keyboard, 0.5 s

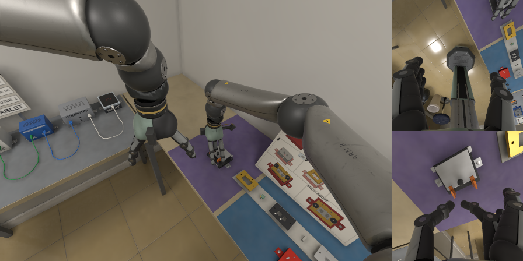R 73 636 506, 0 100 0, 25 0 -97, 11, tips 0 -15 144, 23 89 139, 0 13 146, -23 87 141. L -86 363 265, 0 100 0, 100 0 0, 126, tips 0 76 145, 23 -74 147, 0 -74 147, -23 -74 147. Base. Camera 1588, 0 72 69, 100 0 0

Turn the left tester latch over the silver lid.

R> d3 r35 s13 z19 thumb 0 -7 1 index 0 7 -5 middle 0 7 1 ring 0 11 -8
